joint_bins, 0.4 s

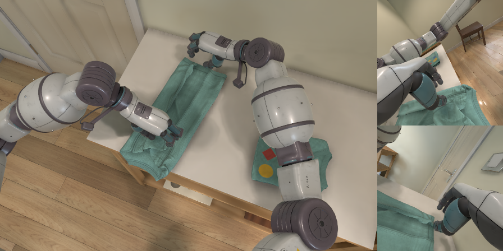R joints 106 25 -60 68 110 -56 -51, 920 49 875, 9 43 -90, 21 87 44, 36, tips 21 30 153, 30 86 154, 6 86 154. L joints 90 43 -43 121 90 -78 -17, 609 44 895, 1 -10 -99, -11 99 -10, 36, tips 21 -30 153, 30 -86 154, 6 -87 154. Torso joints 282. Base. Camera 360 -210 1743, 34 21 -92, 40 -91 -6

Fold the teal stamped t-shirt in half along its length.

133 143 117 149 106 144 170 103 128 126 128 128 130 128 128 129 128 130 136 132 117 122 135 137 104 128 130 128 128 126 128 128 127 128 128 128 128 128
